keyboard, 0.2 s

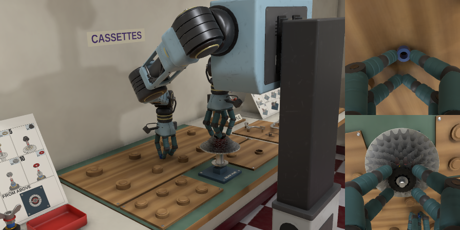R 147 379 1144, 0 100 0, -78 0 -63, 25, tips 18 -21 131, 19 20 131, -19 21 131, -19 -20 131. L -43 514 1300, 0 100 0, -47 0 88, 13, tips 19 16 131, 19 -13 131, -19 -6 128, -19 6 128. Base. Camera 530, -1 27 96, 100 4 0

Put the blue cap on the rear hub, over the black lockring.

R> q3 L> x13 thumb 0 -1 0
